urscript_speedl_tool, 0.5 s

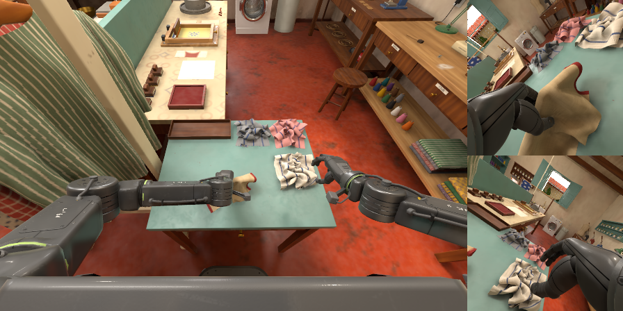R 262 498 290, -18 94 30, 0 -31 95, 40, tips 13 13 105, 20 65 106, 5 66 105, -8 34 55, -18 33 50. L -19 647 314, 0 100 3, -6 3 -100, 3, tips 13 -31 103, 19 -47 105, 5 -46 104, -8 -35 49, -18 -34 44. Base. Head 0 54. Camera 1499, 0 81 58, 100 0 0

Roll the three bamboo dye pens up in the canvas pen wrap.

speedl(in_tool([0.000, 0.000, 0.000, 0.00, 0.00, 0.00]), a=5) # right
rq_move(129) # right
set_thumb([0.000, 0.000, 0.000]) # right
set_index([0.000, 0.000, 0.000]) # right
set_middle([0.000, 0.000, 0.000]) # right
set_ring([0.000, 0.000, 0.000]) # right
set_little([0.000, 0.000, 0.000]) # right
speedl(in_tool([-0.001, -0.015, 0.032, -0.05, 0.00, 0.08]), a=5) # left
rq_move(255) # left
set_thumb([0.000, -0.002, 0.000]) # left
set_index([0.000, 0.000, 0.000]) # left
set_middle([0.000, 0.000, 0.000]) # left
set_ring([0.000, 0.000, 0.000]) # left
set_little([0.000, 0.000, 0.000]) # left
set_base([0.000, 0.000, 0.000])
set_head([0.00, 0.00])
